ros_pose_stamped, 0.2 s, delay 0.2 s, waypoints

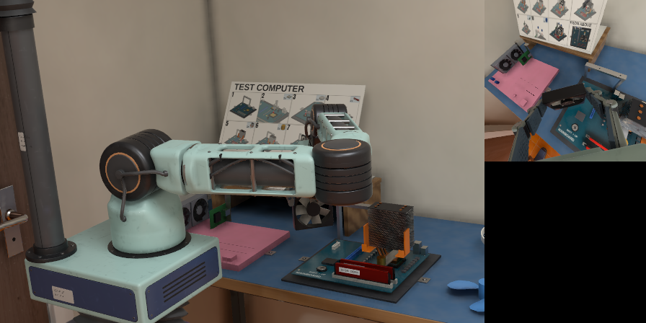R 538 -51 164, 48 44 -76, 69 -73 1, 91. Base. Camera -940 -894 726, 79 55 -27, 55 -83 -8
pose: {position: {x: 0.5377, y: -0.0514, z: 0.1641}, orientation: {x: -0.872, y: -0.349, z: -0.322, w: 0.121}}
gripper: {position: 0.0907}
base: {forward: 0.0000, left: 0.0000, turn_left: 0.000}

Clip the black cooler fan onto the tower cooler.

pose: {position: {x: 0.5038, y: -0.1297, z: 0.1792}, orientation: {x: -0.933, y: -0.109, z: -0.340, w: 0.038}}
gripper: {position: 0.0824}
base: {forward: 0.0003, left: -0.0001, turn_left: 0.000}
